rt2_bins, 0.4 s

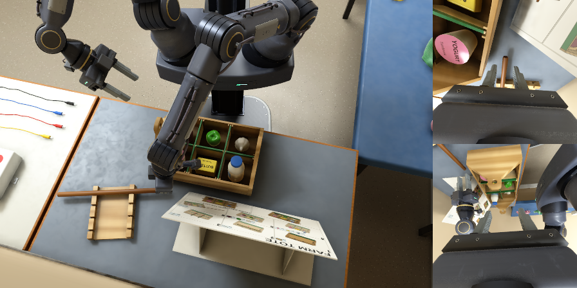R 317 -256 1107, 13 69 -71, -98 18 0, 60. L 519 -174 883, 2 -17 -98, 100 9 0, 35. Base. Camera 860 35 1892, -43 -5 -90, -5 100 -3

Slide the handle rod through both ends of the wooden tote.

0 128 128 128 128 128 128 117 129 128 99 128 128 128 174 128 128 128
